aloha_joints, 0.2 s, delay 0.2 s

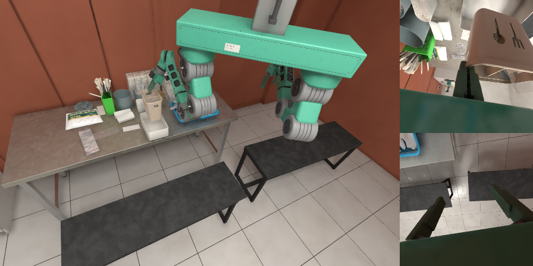R joints -8 -28 95 53 116 157 -105, 444 -159 348, 7 7 -100, 73 -68 0, 104. L joints 39 -31 59 88 24 -151 136, 200 574 264, -40 41 -82, -77 -64 6, 2. Torso joints 337. Base. Camera -759 74 988, 70 10 -71, 23 -97 9
[0.675, -0.539, 1.022, 1.532, 0.411, -2.629, 2.368, 0.02, -0.141, -0.483, 1.659, 0.933, 2.016, 2.747, -1.838, 1.00, 0.337, 0.000, 0.000, 0.000]

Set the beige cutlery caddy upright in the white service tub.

[0.685, -0.528, 0.906, 1.530, 0.286, -2.440, 2.279, 0.00, -0.142, -0.482, 1.658, 0.933, 2.017, 2.747, -1.838, 1.00, 0.337, 0.000, 0.000, 0.000]
